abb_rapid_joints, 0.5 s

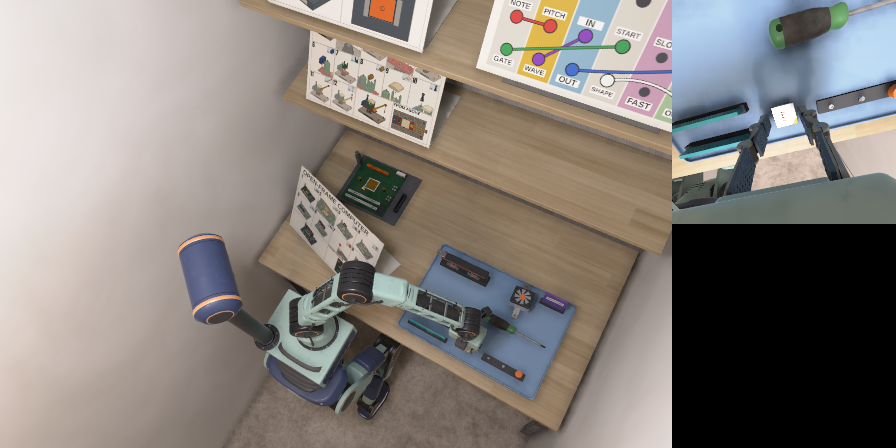R joints 55 29 -12 104 8 48 -71, 234 -440 45, 0 0 -100, -1 -100 0, 50. Torso joints 261. Base. Camera -117 -563 1800, 26 37 -89, 52 -83 -19
MoveAbsJ [55.4,29.2,-12.4,103.6,8.2,47.9,-71.1], vmax, fine, tool0;
g_MoveTo 50.0;
Set_torso [261.0];
Set_base [0.0,0.0,0.0];

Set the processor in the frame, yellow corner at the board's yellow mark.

MoveAbsJ [55.6,29.7,-12.3,103.7,8.3,47.4,-71.3], vmax, fine, tool0;
g_MoveTo 35.0;
